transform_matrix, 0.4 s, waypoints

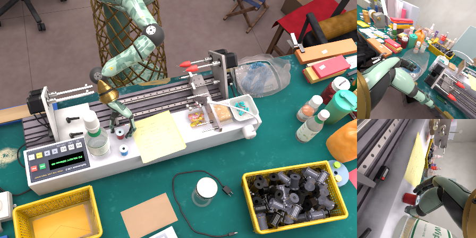R 310 -562 152, 17 -65 -74, 97 26 0, 39, tips 13 14 105, 18 65 105, 3 65 105. L 365 64 297, 0 -86 -51, -95 -16 26, 81, tips 13 10 103, 18 -89 104, 3 -89 105. Camera 634 -927 1212, -15 43 -89, 87 48 8
right matrix: -0.191 0.966 0.174 0.310 0.719 0.258 -0.645 -0.562 -0.668 0.001 -0.744 0.152; gripper: 0.039; thumb: 0.013 0.014 0.105; index: 0.018 0.065 0.105; middle: 0.003 0.065 0.105
left matrix: 0.310 -0.951 0.004 0.365 -0.487 -0.162 -0.858 0.064 0.816 0.264 -0.513 0.297; gripper: 0.081; thumb: 0.013 0.010 0.103; index: 0.018 -0.089 0.104; middle: 0.003 -0.089 0.105

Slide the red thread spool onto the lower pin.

right matrix: -0.191 0.966 0.174 0.310 0.718 0.258 -0.646 -0.562 -0.669 0.001 -0.743 0.153; gripper: 0.033; thumb: 0.013 0.020 0.105; index: 0.018 0.060 0.105; middle: 0.003 0.060 0.105
left matrix: 0.309 -0.951 0.004 0.365 -0.486 -0.162 -0.859 0.065 0.817 0.264 -0.512 0.297
